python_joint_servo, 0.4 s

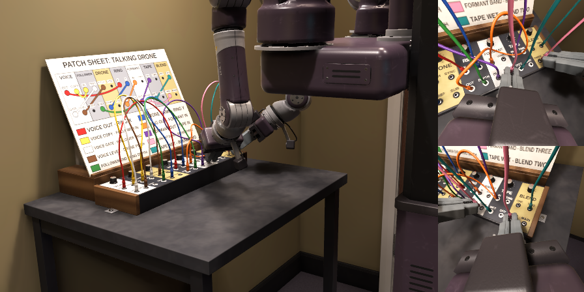R joints 17 67 34 99 -40 -67 -16, 440 -171 68, 69 40 -61, 51 -86 0, 6. L joints -35 70 24 98 3 -63 1, 440 -67 70, 66 -41 -62, -53 -85 0, 6. Torso joints 849. Base. Camera -351 953 409, 58 -78 -24, -80 -59 -3
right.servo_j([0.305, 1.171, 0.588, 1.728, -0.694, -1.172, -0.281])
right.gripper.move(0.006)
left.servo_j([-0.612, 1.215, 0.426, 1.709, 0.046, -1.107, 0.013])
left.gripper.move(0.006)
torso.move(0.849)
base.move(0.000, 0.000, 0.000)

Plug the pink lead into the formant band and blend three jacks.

right.servo_j([0.263, 1.118, 0.569, 1.769, -0.640, -1.056, -0.262])
right.gripper.move(0.000)
left.servo_j([-0.610, 1.160, 0.379, 1.736, 0.045, -0.886, 0.007])
left.gripper.move(0.000)
